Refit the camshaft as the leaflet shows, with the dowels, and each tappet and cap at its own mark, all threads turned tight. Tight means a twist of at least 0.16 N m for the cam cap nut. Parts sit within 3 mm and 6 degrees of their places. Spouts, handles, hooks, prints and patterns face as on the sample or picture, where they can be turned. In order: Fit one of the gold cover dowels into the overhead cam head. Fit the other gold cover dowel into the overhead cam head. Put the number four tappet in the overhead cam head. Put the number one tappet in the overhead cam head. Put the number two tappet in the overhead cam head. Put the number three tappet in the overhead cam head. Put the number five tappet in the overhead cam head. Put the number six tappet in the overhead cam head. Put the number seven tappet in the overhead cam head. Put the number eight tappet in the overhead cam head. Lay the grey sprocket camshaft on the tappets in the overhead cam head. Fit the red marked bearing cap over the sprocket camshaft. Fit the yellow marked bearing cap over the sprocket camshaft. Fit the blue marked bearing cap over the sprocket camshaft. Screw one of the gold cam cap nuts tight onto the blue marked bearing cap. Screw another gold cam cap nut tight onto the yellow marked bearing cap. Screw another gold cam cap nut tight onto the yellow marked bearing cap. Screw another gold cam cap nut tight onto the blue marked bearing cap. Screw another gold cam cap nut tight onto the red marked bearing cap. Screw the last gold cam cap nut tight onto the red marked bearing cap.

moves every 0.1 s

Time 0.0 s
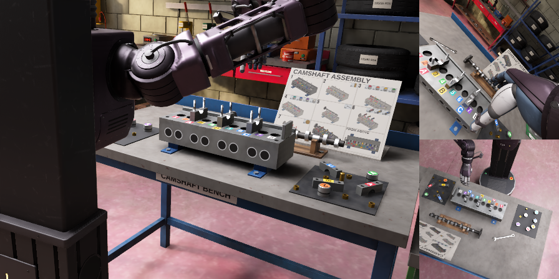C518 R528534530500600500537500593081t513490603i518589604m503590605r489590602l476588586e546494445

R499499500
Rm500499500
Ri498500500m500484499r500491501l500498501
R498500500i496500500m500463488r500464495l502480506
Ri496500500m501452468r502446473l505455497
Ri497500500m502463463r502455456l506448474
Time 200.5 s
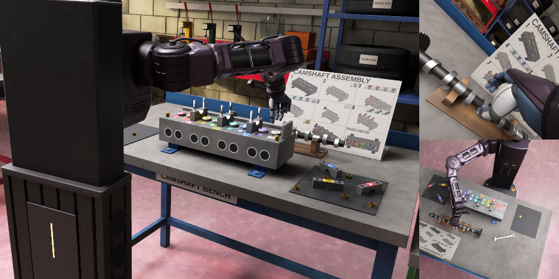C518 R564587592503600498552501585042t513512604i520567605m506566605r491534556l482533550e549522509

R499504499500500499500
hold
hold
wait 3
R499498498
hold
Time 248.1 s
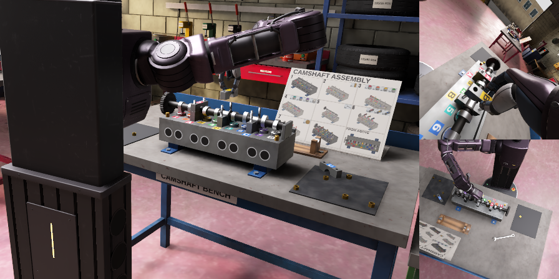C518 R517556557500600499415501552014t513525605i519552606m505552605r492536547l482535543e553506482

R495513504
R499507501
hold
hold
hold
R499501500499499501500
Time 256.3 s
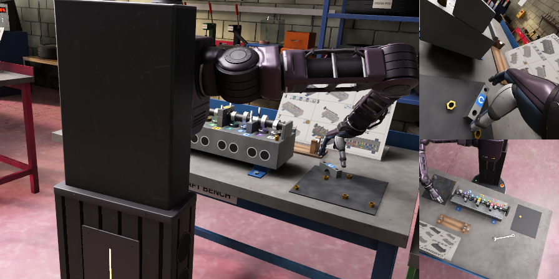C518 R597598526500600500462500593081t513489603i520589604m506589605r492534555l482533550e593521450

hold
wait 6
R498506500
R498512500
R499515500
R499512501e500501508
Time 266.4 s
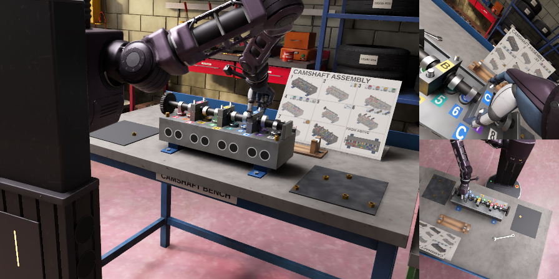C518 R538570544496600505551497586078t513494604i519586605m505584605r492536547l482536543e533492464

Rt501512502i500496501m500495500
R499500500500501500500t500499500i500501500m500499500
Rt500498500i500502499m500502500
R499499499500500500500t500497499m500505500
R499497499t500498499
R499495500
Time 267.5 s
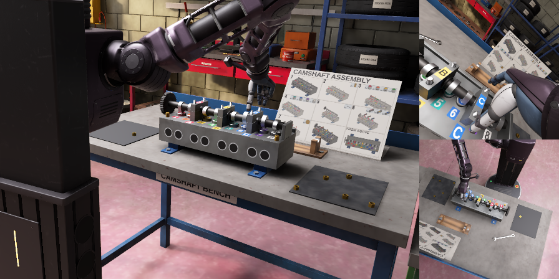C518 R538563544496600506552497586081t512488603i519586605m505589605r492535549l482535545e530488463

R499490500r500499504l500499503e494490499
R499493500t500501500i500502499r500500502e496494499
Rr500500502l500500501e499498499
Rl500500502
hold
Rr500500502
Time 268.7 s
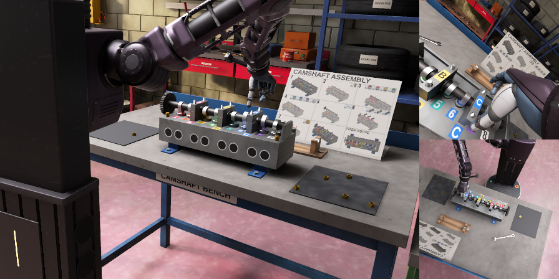C518 R538561544496600505552498586066t513490603i515588604m504548590r492534555l482533550e528485462

Rm501488475
Ri499500500
Rm500499495
hold
hold
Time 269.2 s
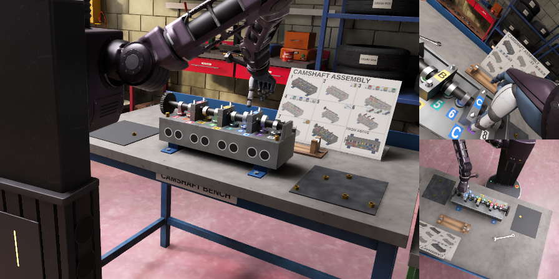C518 R538561544496600505552497586060t513490603i513589604m505537563r492534555l482533550e528485462

hold
hold
R502494498t500508501i499490499
R506490494t501514496i500483490
R514493484500501500500t500517489i500484488
R523502475500503500500t500513488i501489489
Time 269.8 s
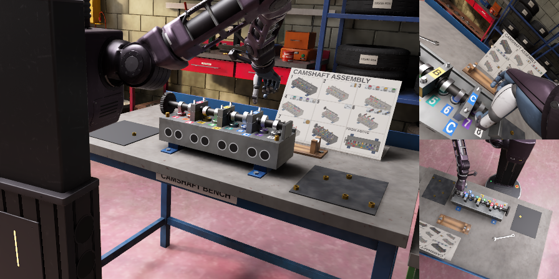C518 R541559541496600505552497585039t513503600i513572596m505537562r492534555l482533550e528484459

R533511466500505500500t500510490i501490495e503511472
R539517461499506499500t501511496i501491499
R540521459498507499500t500502500i500498499l500500499
R541523457498507499500t500504500i500497500l500500499
R542524457498507499500l500499500e501510484
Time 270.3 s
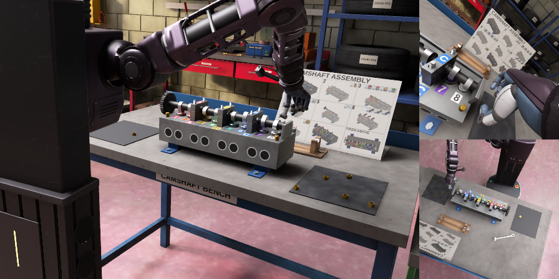C518 R562568520497600505561498579022t513515592i514563592m505537562r492534555l482533550e529490446

R542525457498507499500t500503499l500500501e502510488
R543525457498508498500i500499500
R543524457498508498500t500502499i501496499m500500499l500500499
R543525457498508499500i500500499m500500499l500500499
R543525457499508499500i500501500m500500501
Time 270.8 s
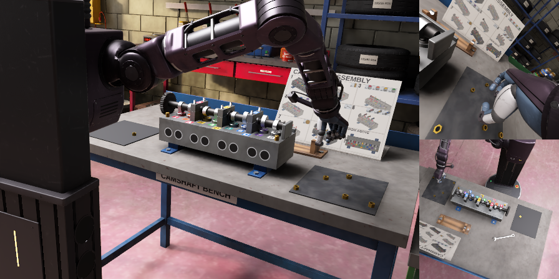C518 R583581498498600503571499571017t513518590i514559591m505537562r492534555l482533550e531499439

R542526458499507499500m500500501
R541527458498507499500
R539529460498507499500
R537529463498507499500
R531528470498505499500
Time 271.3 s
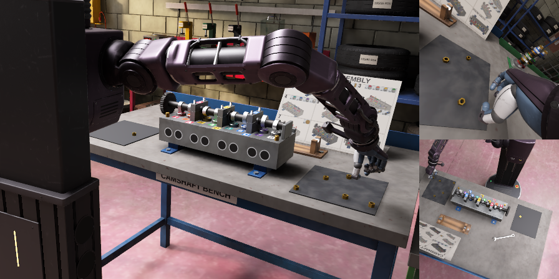C518 R603595478499600501579500562018t513518590i514561592m505537563r492534555l482533550e534517434

R523527477499504499500
R513523487
R506518494
R501510499
hold
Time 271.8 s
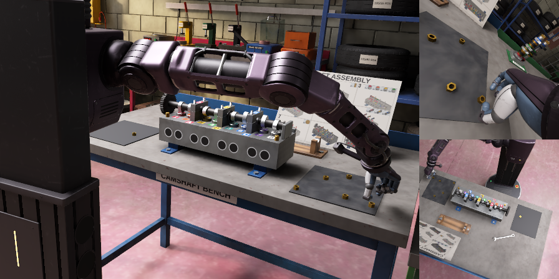C518 R608604473500600501580500560018t513518590i514561592m505537563r492534555l482533550e536527437

hold
hold
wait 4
R499505502t501504500i500495500
R499511502
R499514502i501495500
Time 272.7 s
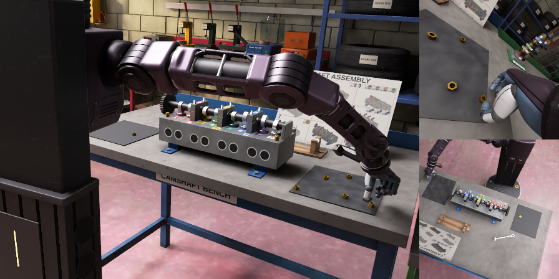C518 R608606473500600500580500560014t514521590i514558592m505537563r492534555l482533550e537528438

R498512501t501502500i501495500
R499508501t500502500i500495500
R498505501t500498500i501495500
Rt499496500i500495500
Rt500499500i500499499
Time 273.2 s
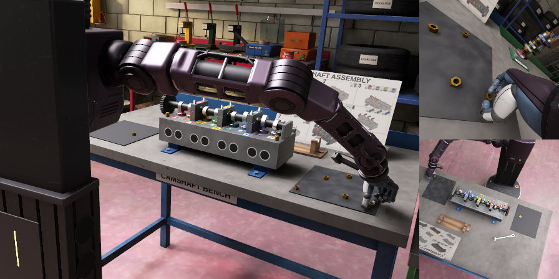C518 R608611473500600500580500560010t514521590i515551592m505537563r492534555l482533550e537531439

Rt500504499i500498498m500500499r500500499
Rt501508498i501496497m500500497r500500497l500500498
Rt501507498i501495498l501500498
Rt500501501i499502501m500500501r500500501l500500501
Ri500500501m500500501
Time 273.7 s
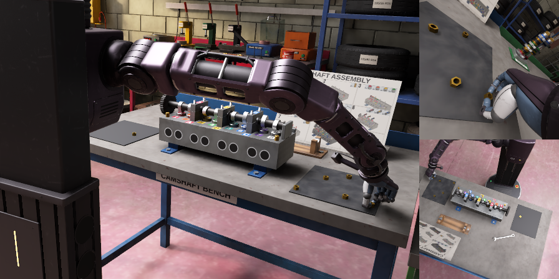C518 R608611473500600500580500560004t515526590i515549590m505536560r492534553l482533548e537531439

Rt500503499i500497499m500500499r499500500l500501500
Rt500505497i501494497m500500497r500500498l501500498
Rl501500498
Rt500506498i501493497m500500497r500500498l501500498
Rt501506498r500500498l500500498
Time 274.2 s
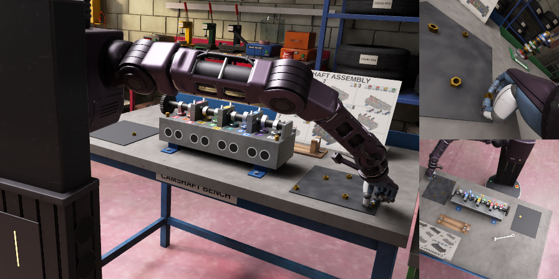C518 R608611473500600500580500560004t514526590i515549591m505537558r492534552l483533547e537531439

Rm500500497r500500498
Rr500500498l500500498
R499499501
R499496501m500500498r500500498l500501498
R499490501
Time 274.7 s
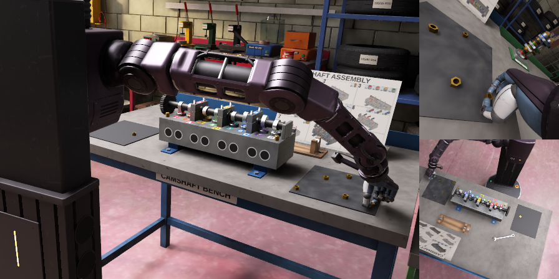C518 R608610473500600500580500560004t515526590i515549591m505537555r492534550l482533545e537531439

R499480501500498500500
R498470501500496500500m500501498r500501499l500501499
R496457503500490500500
R492447508500483500500
R485441517500476500500r499501499
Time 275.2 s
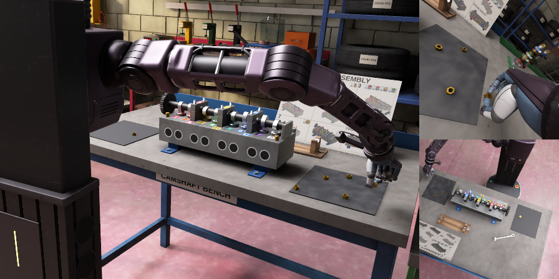C518 R607594474500600500572500570004t515526590i515549591m505538553r492535548l482535543e535523434

R477442527500471500500
R468450537500469500500
R461459544500469501500
R457469549500469501500
R454477553500468501500
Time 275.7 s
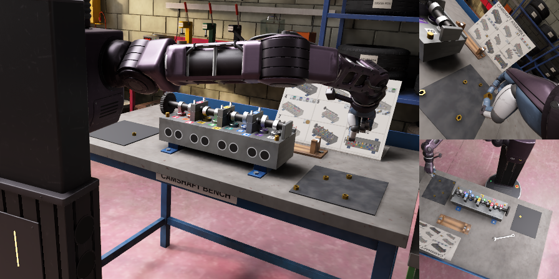C518 R592571492500600500529500596004t515526590i515549591m505538553r491535547l482535543e533518432

R453484555500468500500
R453487555501468501500
R452487555501468501500
R453488554500469501500
R459490547500473500500
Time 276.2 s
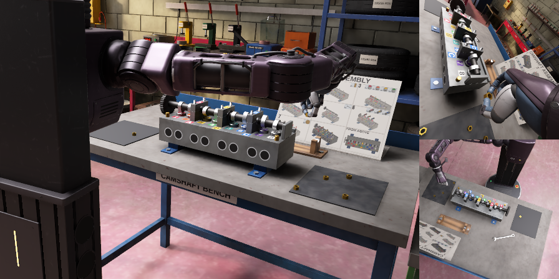C518 R569564519500600500475500597004t515526590i515549591m505538553r491535547l482535543e539529444

R466492539500478500500
R471493533501481501500e506506532
R468494535501480501500
R464494541500477500500e504487539
R461497544500477500500
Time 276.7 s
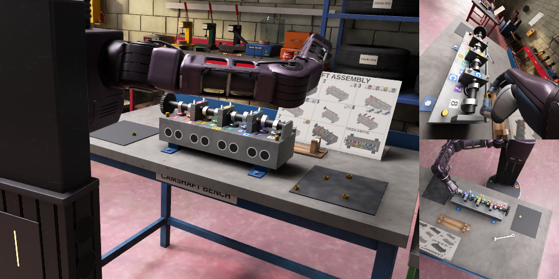C518 R555561535499600500445499583004t515526590i515549591m505538553r491535547l482535543e542532463

R465501540500482500500
R473509530500489500500
R484514517500495500500
R493514506501498500500
hold
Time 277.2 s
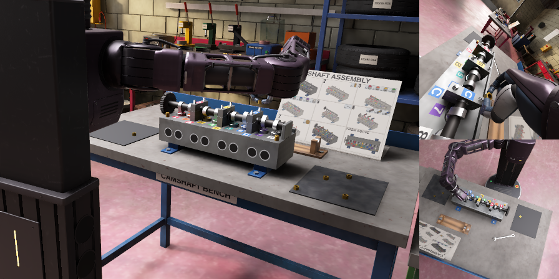C518 R542565551499600500427500568004t515526590i515549591m505538553r491535547l482535543e541531475

hold
R499499500
hold
R499500500
R499502500t499506498r500501499
R499504500
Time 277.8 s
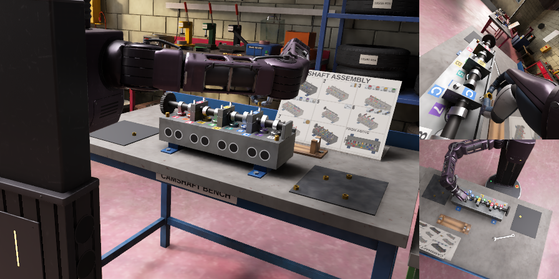C518 R542566551499600500427499568004t515526590i515549591m505538553r491536547l482535543e541532475

R499505500e500499498
R498505500e501497500
R498504499e501497500
R499505499
R499503500
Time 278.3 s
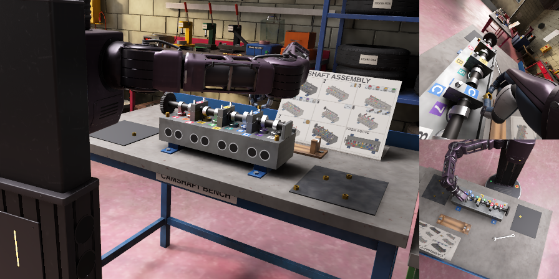C518 R542569551499600500427499568004t513526590i515548591m505538553r491536547l482535543e541531475

R499502500
R499502500
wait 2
R499502500499504500500t502508497i502492496
R499501500499509500500t502511495i502489494
R499501500499520499500
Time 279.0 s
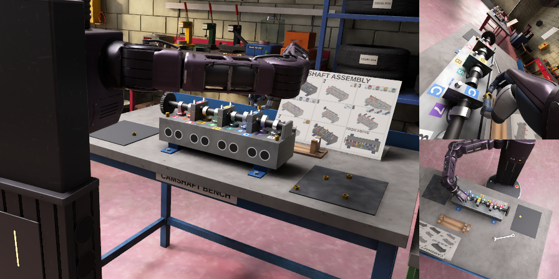C518 R542569551499600500429499571004t514526590i516548591m505538553r491536547l482535543e542531473

R499500500500530499500t502512495
R499499499500540499500
R499499499500547500500
R499499499500551500500
R499499499501550500500
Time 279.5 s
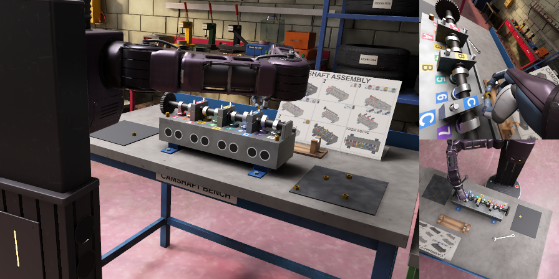C518 R543569551500600499490501600004t513526591i520547591m505538553r491536547l482535543e542530462

R499499500501546500500
R498499500501539500500t504513494i498489493
R498499500501525500500
hold
hold
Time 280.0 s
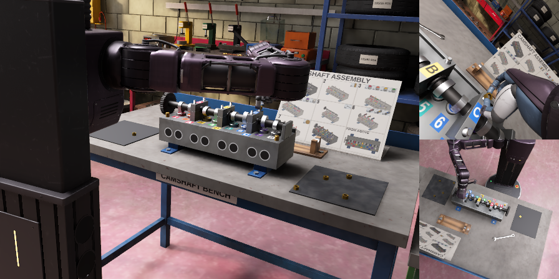C518 R543569551500600500542500591004t514526591i516548592m505538553r491536547l482535543e542530462

hold
R499499501
hold
R499498500t501507498i501494497
R498497500t500501500i500500501
R498496500499488500500t500498500i500502500
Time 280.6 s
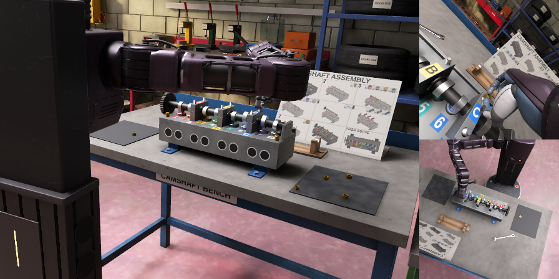C518 R543569550500600500541500591005t515525591i515549593m505538553r491536547l482535543e542530462

R498497500499466500500t500495500i500504500e501497494
R499499500500449500500t500495499i500504499
R500500500501443500500t500497499
R500500499501454500500t499500500i499504500m500500501r500500501l500500501
R500499496501473500500t499502500m500499505r500499504
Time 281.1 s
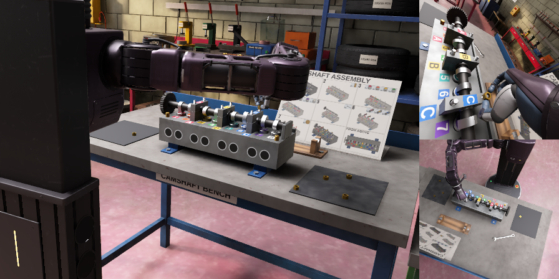C518 R543568550500600500467500595012t515521591i515554592m505538553r491536547l482535543e542530464

R505499493r500499503l500498505
R512499493m500500505r500498505l500499503
R511499503i500499499m500500505r500500503
R501500518l501500501
R489500521r500500502l501500501
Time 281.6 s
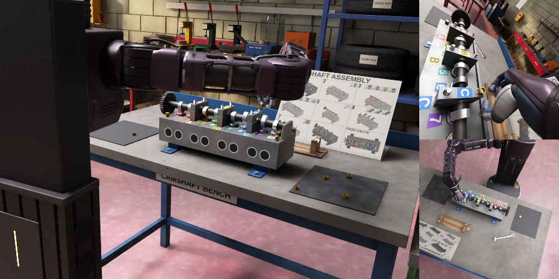C518 R546568553499600500464500593010t514523591i514556591m505537561r491535553l482534547e542531467

R484500508m500500501r500499503
R482499496m500500501l500500501
R479499494t502501500l500500501
R481499491t506501500l500500501
R490500480t511501500l500500501
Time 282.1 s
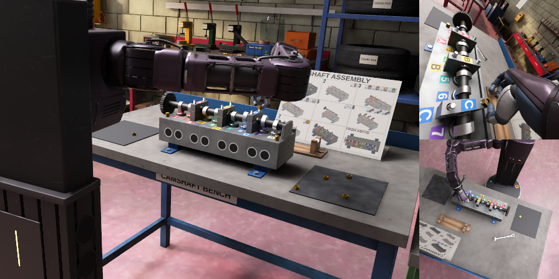C518 R541568552500600500464500593012t505522591i514555591m505536562r492534555l482534549e542531466

R499500478t515502499
R509499491t509502498
R517501503t501500500e501498504
R520501504t498500500e500498505
R517501507t497500501e500499508
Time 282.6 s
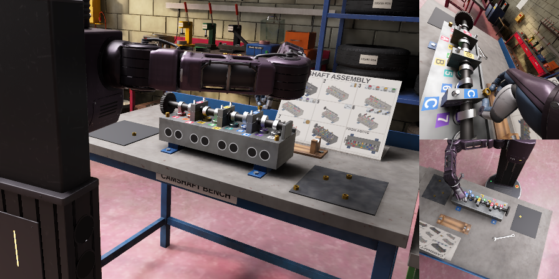C518 R544568549500600500464500593011t517524590i514557592m505536562r491534555l482533549e542530463

R503501518t498500500e500500519
R489499520
R483498509
R482499496
R479500495
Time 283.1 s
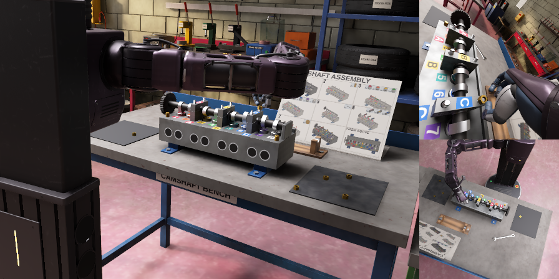C518 R543568553500600500464500593010t508523590i514555591m505536562r491534555l482533549e542530467

R481500490
R489500480t510501500
R499501478
R509500491t511502499
R517500502t502500500
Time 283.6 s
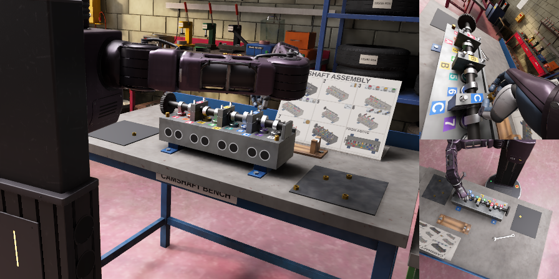C518 R541568548500600500464500593010t517524590i515556591m505536562r491534555l482533549e542530462

R520501504t499500500
R516501508i500498500
R503501518
R489499520
R483499508
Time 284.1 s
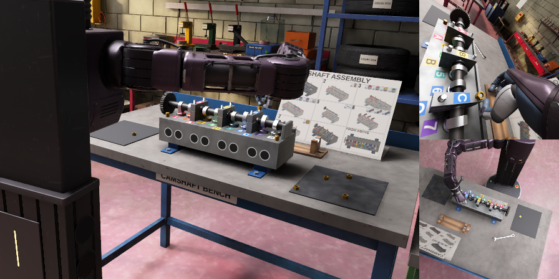C518 R544569554500600500464500593010t514523590i515555592m505537562r491534555l482534549e542530469

R481499497
R479500495
R481500491t506500501
R489500479t510500501
R498501478t515500501
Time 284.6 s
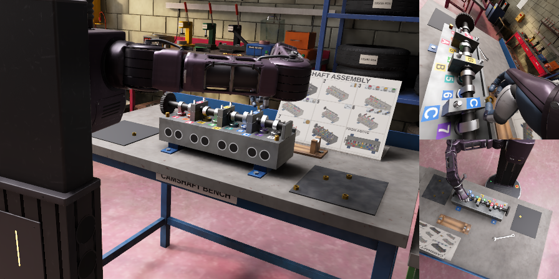C518 R540569549500600500464500593010t512523591i515555592m505537562r491534555l482534549e542530464

R508500490t512502499
R517500502t502501500
R520501504t498500500
R517501508
R503501518e500498518
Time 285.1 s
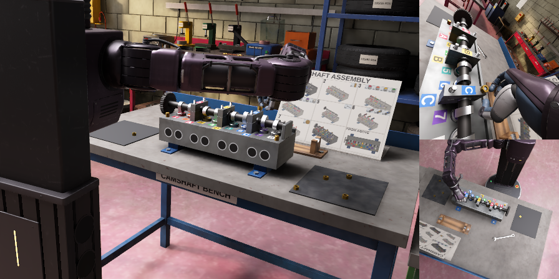C518 R547569550499600500464500593010t515523591i515556592m505537562r491534555l482533549e542531464

R489499519t499500500
R483498508
R481499497
R479500495
R482500491t506501500
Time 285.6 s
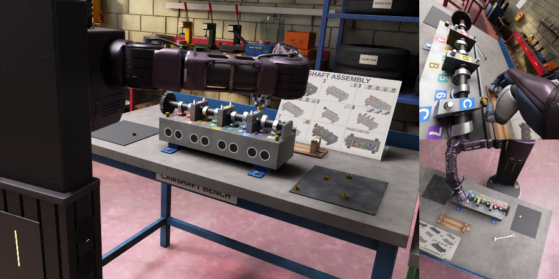C518 R542569553500600500465500593010t505523591i515555592m505537562r491534555l482534549e542530467

R490500480t511501500
R499500478t516502500
R509499491t510502499
R516501504t501500500
R518502510t497500500
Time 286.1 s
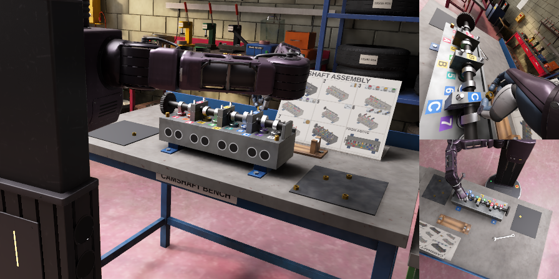C518 R543569549500600500464500593010t517524591i515557592m505537562r491534555l482534549e542530463

R517501507
hold
hold
R498498500
hold
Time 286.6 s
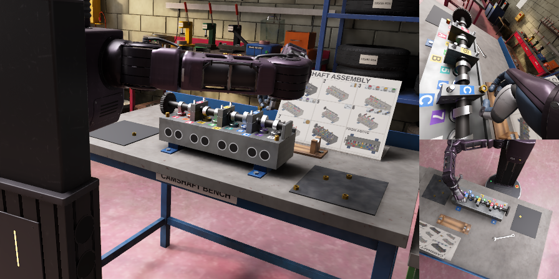C518 R547569550500600500464500593009t515524591i515555592m505537562r491534555l482534549e542530465

R499500502
R495500510
R490500516
R486499510
R484499498
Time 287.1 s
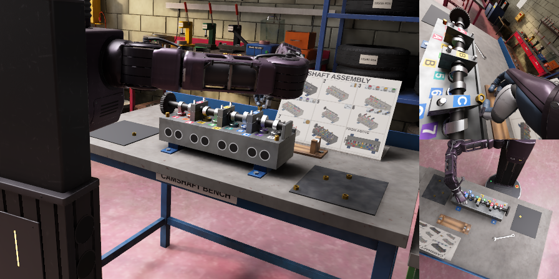C518 R544569554500600500464500593010t512524591i515555592m505537562r491534555l482534549e542531469

R481499494
R479499493
R485499484t509499501
R495499475t514499501
R502499480t518499501
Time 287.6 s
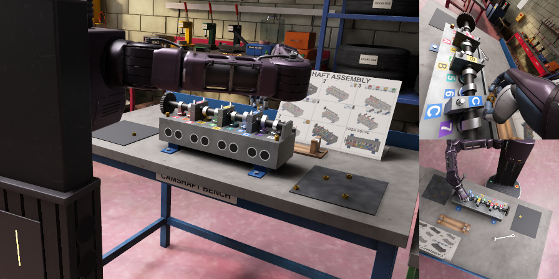C518 R540569548500600500464500593010t513523591i515555592m505537562r491534555l482534549e542530463

R511499495
R518502505t500500499
R521502506t497500500
R513503513
R497501521t498500500e500499520
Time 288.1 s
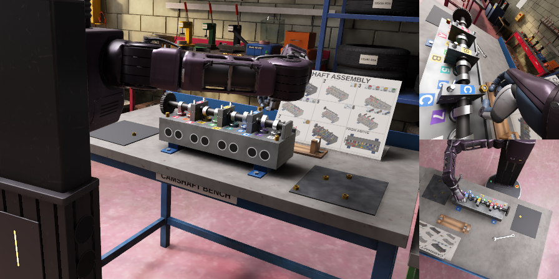C518 R547569550499600500464500593010t515523591i515556592m505537562r491534555l482534549e542531465

R484499515e500498512
R481498502e500498496
R481499495e500500490
R479499494e501498492
R485499486t509501500
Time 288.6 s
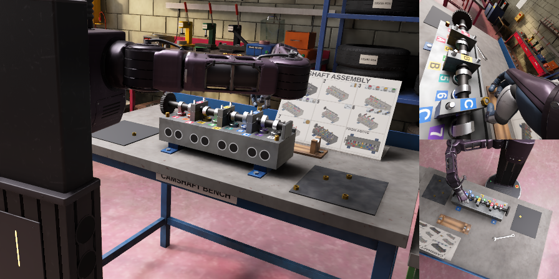C518 R541569553500600500464500593011t503522591i515555592m505537562r491534555l482534549e542530466

R494500477t512502500
R504500484t514503499
R514500497t503501500
R520501504t499500500
R520501504
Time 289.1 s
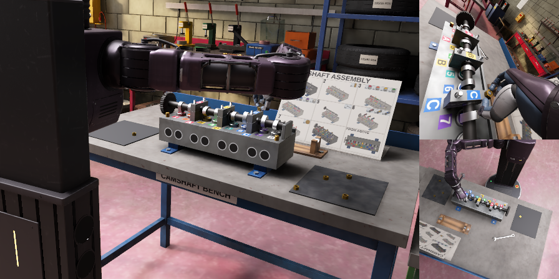C518 R543569549500600500464500593010t517524591i515558592m505537562r491534555l482534549e542530463

R510501512
R495500521i500497499
R484499516i500499500
R482499502
R481499495
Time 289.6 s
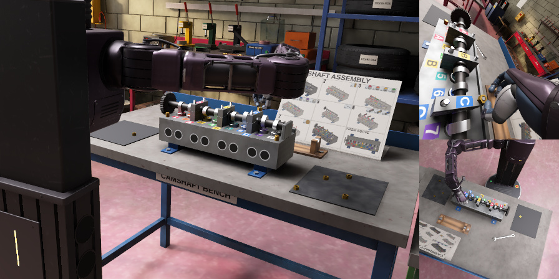C518 R543569554500600500464500593010t509523590i514555592m505537562r491534555l482534549e542530468

R479499494
R485499486t508500500
R494500477t512501500
R504500484t513502499
R514500498t503501499
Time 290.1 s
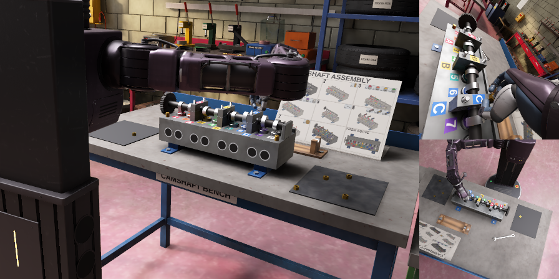C518 R541569547500600500464500593010t517523591i514555592m505537562r491534555l482534549e542530461

R519501504t499500500
R520501505t497500500
R510501512i500498499
R495500521
R485499515
